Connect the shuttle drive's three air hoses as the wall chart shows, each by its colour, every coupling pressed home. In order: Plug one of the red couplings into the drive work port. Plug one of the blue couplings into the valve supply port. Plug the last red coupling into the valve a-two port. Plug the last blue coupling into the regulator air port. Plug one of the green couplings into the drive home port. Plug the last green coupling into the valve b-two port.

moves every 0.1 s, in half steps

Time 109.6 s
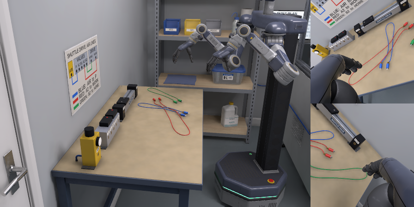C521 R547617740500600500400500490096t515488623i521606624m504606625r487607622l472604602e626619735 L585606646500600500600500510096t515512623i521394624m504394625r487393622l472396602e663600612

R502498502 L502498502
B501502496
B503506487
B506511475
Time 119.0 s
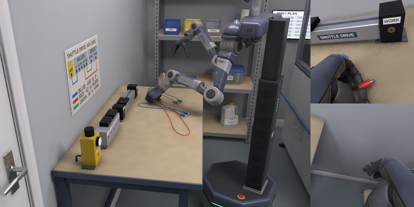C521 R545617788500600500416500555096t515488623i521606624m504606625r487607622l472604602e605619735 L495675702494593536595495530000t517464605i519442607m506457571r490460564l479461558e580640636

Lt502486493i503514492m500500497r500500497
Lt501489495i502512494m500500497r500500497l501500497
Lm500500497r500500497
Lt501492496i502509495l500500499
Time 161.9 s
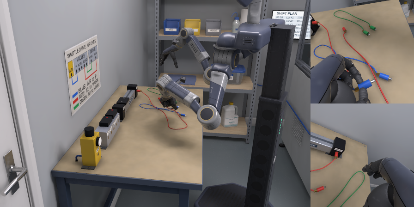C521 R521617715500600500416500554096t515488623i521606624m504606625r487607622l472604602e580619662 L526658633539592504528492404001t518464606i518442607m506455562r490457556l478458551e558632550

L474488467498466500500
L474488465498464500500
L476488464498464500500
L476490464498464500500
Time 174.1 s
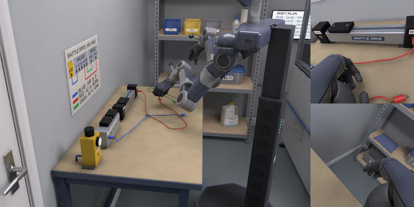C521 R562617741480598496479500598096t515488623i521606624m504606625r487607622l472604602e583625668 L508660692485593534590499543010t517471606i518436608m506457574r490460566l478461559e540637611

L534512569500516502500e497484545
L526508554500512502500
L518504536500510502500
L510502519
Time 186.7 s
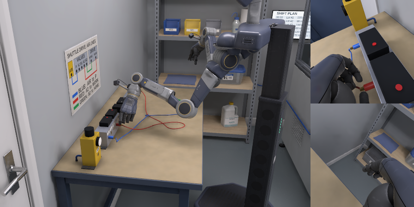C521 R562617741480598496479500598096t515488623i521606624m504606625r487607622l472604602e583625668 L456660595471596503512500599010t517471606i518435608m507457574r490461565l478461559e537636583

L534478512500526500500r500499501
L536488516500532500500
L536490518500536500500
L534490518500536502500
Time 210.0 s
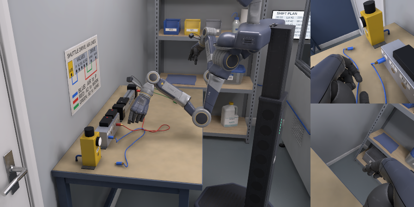C521 R562617741480598496479500598096t515488623i521606624m504606625r487607622l472604602e583625668 L468651578464593506518500598009t517470606i518436607m506457574r490460566l479461559e555646583

hold
hold
B499503501
B497511505
B493522511
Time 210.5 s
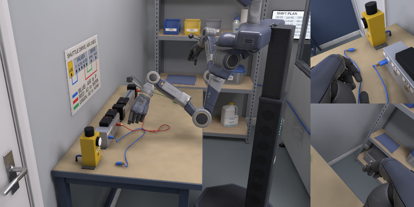C521 R561618739480598495478500597096t515488623i521606624m504606625r487607622l472604602e582625666 L468650574464593505517501599009t517470606i518436607m506457574r490460566l479461559e555646580

B489533516
B486543520
B483550523
B481554526
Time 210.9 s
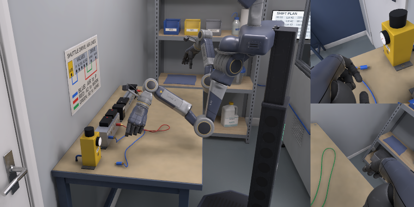C521 R548617712480598494471500596096t515488623i521606624m504606625r487607622l472604602e575625644 L467651542463593504510500599009t517470606i518436607m506457574r490460566l479461559e554646558

B481556527
B481556527
B482554526
B484548523
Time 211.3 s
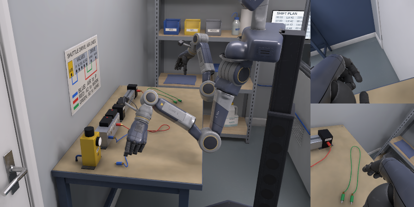C521 R536617680481598493463500593096t515488623i521606624m504606625r487607622l472604602e568625615 L468651504463593501502500600009t517470606i518436607m506457574r490460566l479461559e554646526

B486541519
B489532515
B493521510
B497509505
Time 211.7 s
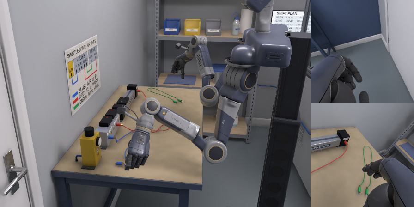C521 R531617663481598492460500592096t515488623i521606624m504606625r487607622l472604602e565625597 L471651485463593500498500600009t517470606i518436607m506457574r490460566l479461559e555646508

hold
hold
hold
hold
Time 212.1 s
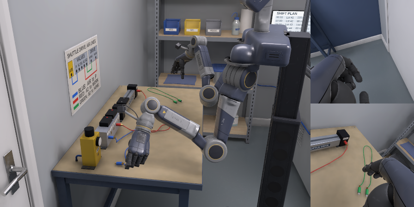C521 R531617665481598492460500592096t515488623i521606624m504606625r487607622l472604602e565625597 L471651486463593499498501600009t517470606i518436607m506457574r490460566l479461559e555646507

L503500494502500500500
hold
hold
hold
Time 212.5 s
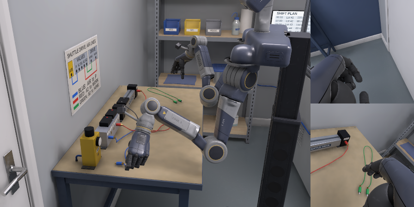C521 R531617664481598492460500592096t515488623i521606624m504606625r487607622l472604602e565625596 L471651485463593500498500600009t517470606i518436607m506457574r490460566l479461559e555646507

L501502526500508500500
L497508549500516500500
L493514569500522500500
L493518583500526500500
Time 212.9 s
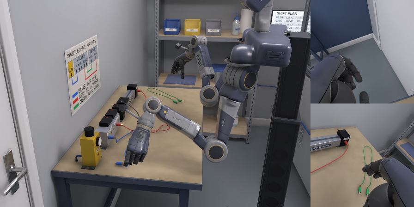C521 R531617664481598492460500592096t515488623i521606624m504606625r487607622l472604602e565625596 L470653495464593504509500600009t517470606i518436607m506457574r490460566l479461559e557647509

L492522589500528502500
L493528587500528502500
L494528577500526500500
L495526563500522500500
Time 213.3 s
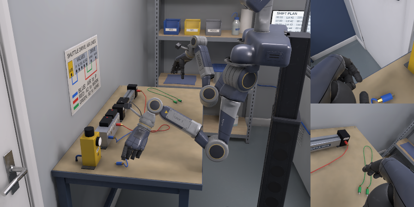C521 R531617664481598492460500592096t515488623i521606624m504606625r487607622l472604602e565625596 L467660516465593511532500595009t517470606i518436607m506457574r490460566l479461559e560649513

L495520549500516500500
L498514534500510500500
L500508518500506502500
L503502506
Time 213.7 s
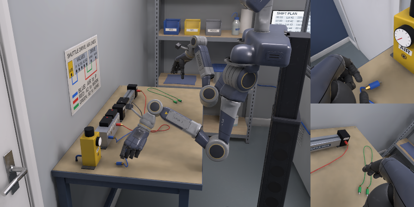C521 R531617664481598492460500592096t515488623i521606624m504606625r487607622l472604602e565625596 L466663522466593514538500592009t517470606i518436607m506457574r490460566l479461559e561649515

hold
hold
L489514495500496498500e487496489
L477530490500494498500
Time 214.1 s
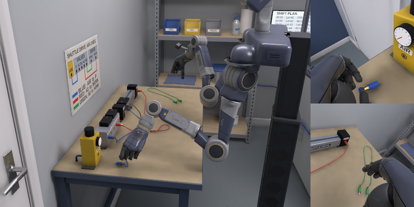C521 R531617664481598492460500592096t515488623i521606624m504606625r487607622l472604602e565625596 L465664522466593513537500593009t517470606i518436607m506457574r490460566l479461559e560649514

L475536491500494500500
L481536494
L492532497
L500526500
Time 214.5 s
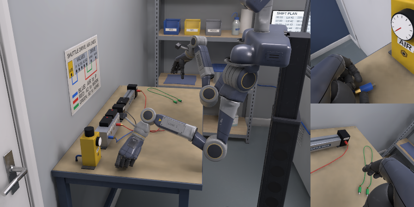C521 R531617664481598492460500592096t515488623i521606624m504606625r487607622l472604602e565625596 L461673520466593513535500594009t517470606i518436607m506457574r490460566l479461559e559649513

L504514502
L504504500
L502500500m500499500
Lt500496500i500504500
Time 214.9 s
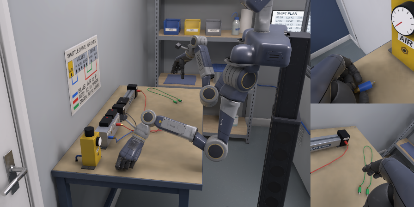C521 R531617664481598492460500592096t515488623i521606624m504606625r487607622l472604602e565625596 L461675520466593513535500594010t517470606i518436607m506457574r490460566l479461559e560649514

Lt500495500
Li500505500m500500501
Lt500502500i500505500
Li501505500
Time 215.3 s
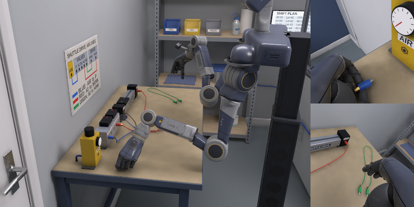C521 R531617664481598492460500592096t515488623i521606624m504606625r487607622l472604602e565625596 L461675520466593513535500594005t517469607i518441608m506456574r490460566l479461559e560649514

Lt501496497i501505497m500500499
Lt502482491i503514491m500500497r500500498l500500498
Lt504473483i505521483m500500497r500500497
Lt504472482i506523483m500500497r500500497l501500497
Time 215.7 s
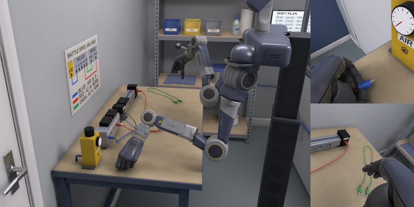C521 R531617664481598492460500592096t515488623i521606624m504606625r487607622l472604602e565625596 L461675520466593513535500594000t518465605i519444606m506456571r490460564l478461558e560649514

Li505523483m500500497r500500497
Lm500500497r500500497l501499498
Lm500500497r500500497l500500498
Lt504474482i506524482m500500497r500500497l500500498
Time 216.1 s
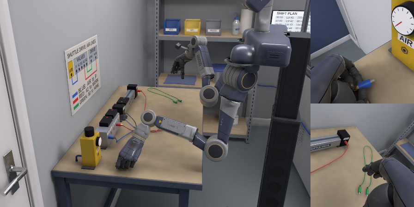C521 R531617664481598492460500592096t515488623i521606624m504606625r487607622l472604602e565625596 L461675520466593513535500594000t518464605i519443607m506456567r490460560l479460555e560649514

L502494500
L502470500502498500500i506525482m500500497r500499497l500499498
L504448502504494500500
L510450503510486495500
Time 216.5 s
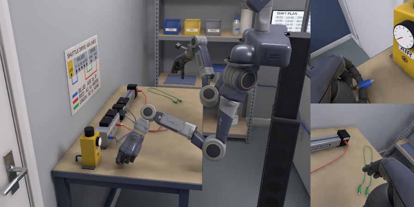C521 R531617664481598492460500592096t515488623i521606624m504606625r487607622l472604602e565625596 L461669520466593513533499595000t518464605i519443607m506456564r490459557l478460552e557648513

L515464504515478492500i506525481m500499498r500499499l500499499
L513478505517476492500
L509490505515478492500
L498506504512484495500r499499499l500499499
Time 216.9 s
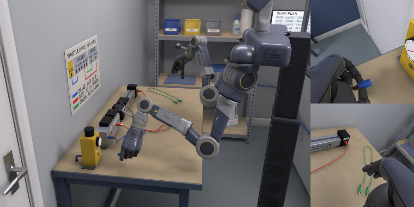C521 R531617664481598492460500592096t515488623i521606624m504606625r487607622l472604602e565625596 L463664521469593519514485598000t518464605i518443607m506455562r490458557l478459552e551646514

L488516503506492497500
L492512503
hold
hold
hold
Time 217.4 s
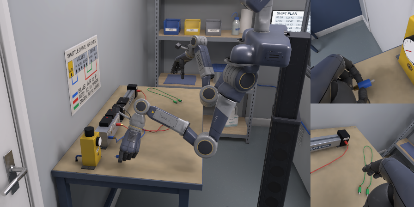C521 R531617664481598492460500592096t515488623i521606624m504606625r487607622l472604602e565625596 L462666522469593520512483598000t518464605i518443607m506455562r490458556l478458551e549645514

L484498504502498500500
L465498508e461480494
L455498509500498500500
L455498509
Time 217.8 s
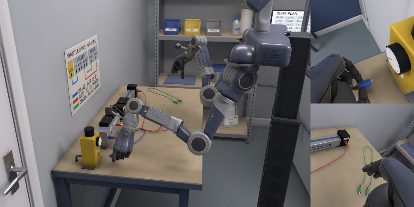C521 R531617664481598492460500592096t515488623i521606624m504606625r487607622l472604602e565625596 L453666523469593520510482598000t518464605i518443607m506455562r490458556l478458551e542642513

L461498508500498502500
L468498505
L476496505
L480496504500498500500
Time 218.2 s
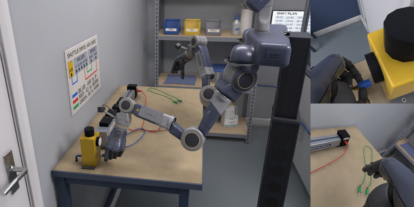C521 R531617664481598492460500592096t515488623i521606624m504606625r487607622l472604602e565625596 L447666524468593520510482598000t518464605i518443607m506455562r490458556l478458551e536638515

L485498506500496500500
L488500505500494500500
L488498505500492500500
L487496505500492500500
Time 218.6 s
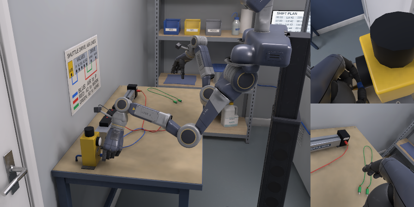C521 R531617664481598492460500592096t515488623i521606624m504606625r487607622l472604602e565625596 L444667525468593518504482598000t517463604i518442607m506455562r490458556l478458551e532636516

L481498508500492500500
L479498508500492500500
L477496511500492500500
L475492509500494500500t507477486r500499500
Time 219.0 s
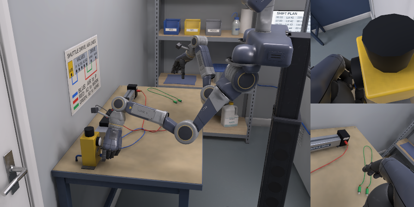C521 R531617664481598492460500591096t515488623i521606624m504606625r487607622l472604602e565625596 L442667526468593516496482598000t515458601i519446607m506455562r490458556l478458551e529633518

L473492509
L490500503t506480487i505520485
L502498496500504500500t505482489i504519487
L505500493500508500500t506479486i505521484
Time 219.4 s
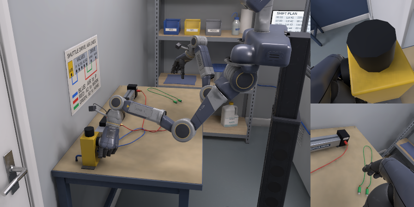C521 R531617664481598492460500592096t515488623i521606624m504606625r487607622l472604602e565625596 L439666527467593516498483598000t516457603i520450606m506455562r490457556l478458551e527631519

L509502493500508500500t506478484i505522482
L513502495502508500500t507477483
L510498497502506500500t507478484i505521482
Lt506481488i504518486m500499499r500499499l500500499
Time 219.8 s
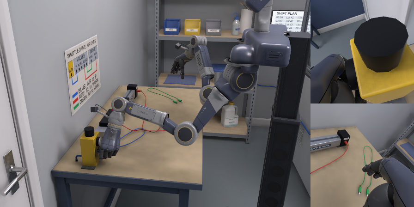C521 R531617664481598492460500592096t515488623i521606624m504606625r487607622l472604602e565625596 L441667526468593518503482598000t514456603i520451606m506455562r490457556l478458551e530634517

Lt505487493i502513491r500499498
Lt505492497i502508495r500499499
L504498502m500501502r500501501l501501501
L514498498t505489495i502510493r500501502l501501502
